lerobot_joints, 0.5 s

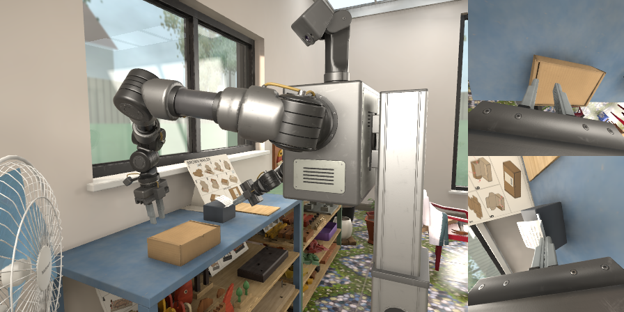R joints 70 61 -113 115 11 -52 1, 579 -350 91, 83 1 -56, -56 -1 -83, 0. L joints 104 14 -127 80 -47 23 -19, 605 126 141, -1 -21 -98, 0 -98 21, 30. Torso joints 766. Base. Camera -152 871 447, 52 -85 -10, -86 -52 -1
{"right_j1.pos": 69.7, "right_j2.pos": 61.0, "right_j3.pos": -112.9, "right_j4.pos": 115.3, "right_j5.pos": 10.9, "right_j6.pos": -52.4, "right_j7.pos": 1.5, "right_grip.pos": 0, "left_j1.pos": 103.8, "left_j2.pos": 14.3, "left_j3.pos": -127.2, "left_j4.pos": 80.4, "left_j5.pos": -46.6, "left_j6.pos": 23.1, "left_j7.pos": -19.0, "left_grip.pos": 27, "t1.pos": 766.3, "forward.pos": 0.0, "left.pos": 0.0, "turn_left.pos": 0.0}

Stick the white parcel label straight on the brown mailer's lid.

{"right_j1.pos": 90.9, "right_j2.pos": 58.8, "right_j3.pos": -112.4, "right_j4.pos": 124.2, "right_j5.pos": -36.9, "right_j6.pos": -52.0, "right_j7.pos": 42.7, "right_grip.pos": 0, "left_j1.pos": 103.6, "left_j2.pos": 14.4, "left_j3.pos": -127.2, "left_j4.pos": 80.4, "left_j5.pos": -46.5, "left_j6.pos": 23.0, "left_j7.pos": -19.0, "left_grip.pos": 27, "t1.pos": 768.4, "forward.pos": 0.0, "left.pos": 0.0, "turn_left.pos": 0.0}
